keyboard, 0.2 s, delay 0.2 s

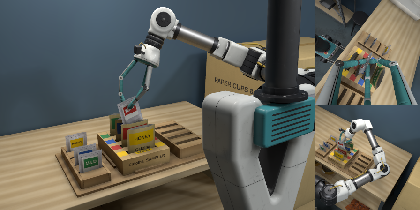R -94 333 942, -38 89 -26, -55 1 84, 7, tips 0 -11 199, 9 5 198, -8 5 199. Camera 538, 0 33 94, 100 0 0

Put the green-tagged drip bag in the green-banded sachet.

> d5 f2 w3 k2 j4 x1
